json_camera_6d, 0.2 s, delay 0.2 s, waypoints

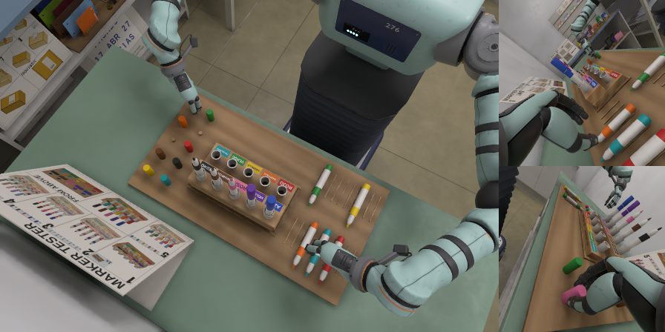R -155 -171 998, 1 34 94, 44 84 -31, 15, tips 13 25 105, 17 53 105, 3 52 106. L 162 195 787, -13 25 96, 86 52 -2, 27, tips 12 -19 105, 17 -59 105, 3 -59 105. Base. Camera 922, -2 -34 -94
{"right": {"position": [-0.155, -0.171, 0.998], "rotation": [0.897, -0.420, 0.138, 0.442, 0.841, -0.311], "gripper": 0.015, "thumb": [0.013, 0.025, 0.105], "index": [0.017, 0.053, 0.105], "middle": [0.003, 0.052, 0.106]}, "left": {"position": [0.162, 0.195, 0.787], "rotation": [0.500, -0.818, 0.285, 0.856, 0.517, -0.017], "gripper": 0.027, "thumb": [0.012, -0.019, 0.105], "index": [0.017, -0.059, 0.105], "middle": [0.003, -0.059, 0.105]}, "base": [0.000, 0.000, 0.000]}

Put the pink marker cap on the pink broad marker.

{"right": {"position": [-0.155, -0.171, 0.998], "rotation": [0.899, -0.415, 0.136, 0.437, 0.843, -0.314], "gripper": 0.001, "thumb": [0.013, 0.030, 0.104], "index": [0.017, 0.052, 0.105], "middle": [0.003, 0.050, 0.106]}, "left": {"position": [0.162, 0.195, 0.787], "rotation": [0.500, -0.818, 0.285, 0.856, 0.517, -0.018], "gripper": 0.026, "thumb": [0.012, -0.019, 0.105], "index": [0.017, -0.059, 0.105], "middle": [0.003, -0.059, 0.105]}, "base": [0.000, 0.000, 0.000]}
